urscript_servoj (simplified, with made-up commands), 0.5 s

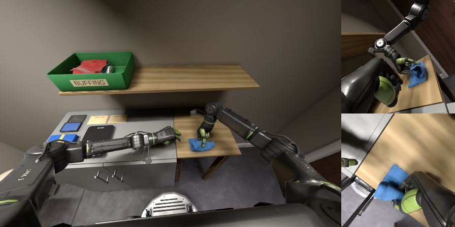R joints 44 38 -54 81 73 -98 34, 385 -208 837, -83 11 -55, 56 11 -82, 4, tips 14 33 124, 16 58 124, 7 45 63, -10 43 56, -22 41 51. L joints 55 33 -98 94 27 13 28, 409 -77 874, 16 -65 -74, -16 72 -67, 0, tips 21 -44 80, 17 -48 124, 6 -43 74, -10 -40 66, -22 -38 60. Torso joints 474. Base. Camera 102 -7 1441, 66 -5 -75, -8 -100 0
right: servoj([0.7669, 0.6589, -0.9463, 1.4187, 1.2774, -1.7175, 0.5940])
right: rq_move(245)
right: set_thumb([0.014, 0.033, 0.124])
right: set_index([0.016, 0.058, 0.124])
right: set_middle([0.007, 0.045, 0.063])
right: set_ring([-0.010, 0.043, 0.056])
right: set_little([-0.022, 0.041, 0.051])
left: servoj([0.9650, 0.5723, -1.7049, 1.6422, 0.4655, 0.2318, 0.4803])
left: rq_move(255)
left: set_thumb([0.021, -0.044, 0.080])
left: set_index([0.017, -0.048, 0.124])
left: set_middle([0.006, -0.043, 0.074])
left: set_ring([-0.010, -0.040, 0.066])
left: set_little([-0.022, -0.038, 0.060])
set_torso([0.474])
set_base([0.000, 0.000, 0.0000])

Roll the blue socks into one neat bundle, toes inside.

right: servoj([0.7658, 0.6605, -0.9454, 1.4210, 1.2679, -1.7056, 0.5907])
right: rq_move(255)
right: set_thumb([0.016, 0.043, 0.121])
right: set_index([0.017, 0.051, 0.122])
right: set_ring([-0.011, 0.043, 0.056])
right: set_little([-0.021, 0.042, 0.052])
left: servoj([0.9831, 0.5449, -1.7026, 1.6911, 0.4718, 0.1361, 0.4872])
left: set_thumb([0.021, -0.045, 0.081])
left: set_index([0.017, -0.047, 0.124])
left: set_middle([0.006, -0.044, 0.074])
